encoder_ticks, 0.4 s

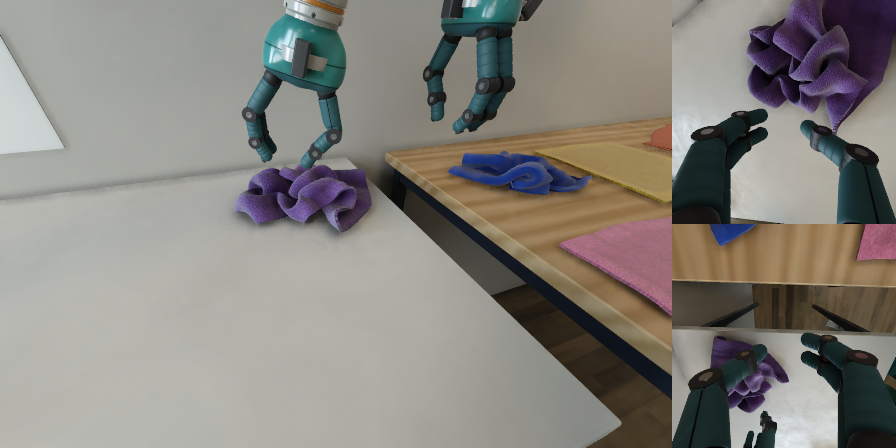R joints 89 48 -71 72 92 -90 -157, 563 -193 979, 1 1 -100, -94 -33 -2, 37, tips 0 -27 145, 12 26 147, -12 27 147. L joints 103 19 -94 57 -87 86 -39, 554 29 936, 11 27 -96, -12 -95 -28, 36, tips 0 27 145, 12 -26 147, -12 -26 147. Torso joints 486. Base. Head -5 34. Camera 196 -7 1061, 82 -7 -56, -8 -100 0
3062,2599,1239,2866,3093,1027,258,37,0,-27,145,12,26,147,-12,27,147,3221,2260,982,2700,1056,3025,1603,36,0,27,145,12,-26,147,-12,-26,147,486,0,0,2048,1996,2439

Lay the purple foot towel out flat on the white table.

3064,2584,1238,2870,3084,1033,297,37,0,-28,146,12,27,147,-12,26,147,3199,2297,1006,2686,1095,3023,1731,36,0,27,146,12,-26,147,-12,-26,147,486,0,0,2048,1996,2439
